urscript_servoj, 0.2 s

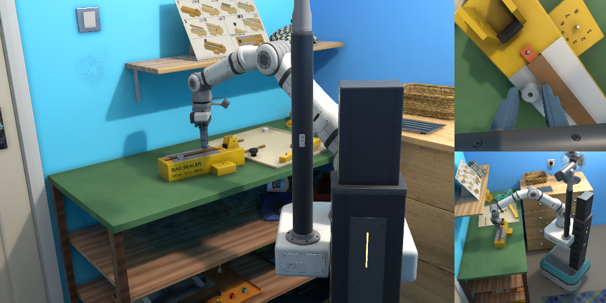R joints -52 43 69 0 68 -42, 460 521 93, -1 -1 -100, -100 -8 1, 28. Torso joints 388. Base. Camera -1305 112 624, 94 17 -30, 17 -98 -5
servoj([-0.9147, 0.7564, 1.2057, 0.0025, 1.1876, -0.7415])
rq_move(190)
set_torso([0.388])
set_base([0.000, 0.000, 0.0000])

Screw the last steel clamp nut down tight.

servoj([-0.9133, 0.7575, 1.2050, 0.0063, 1.1884, -1.2597])
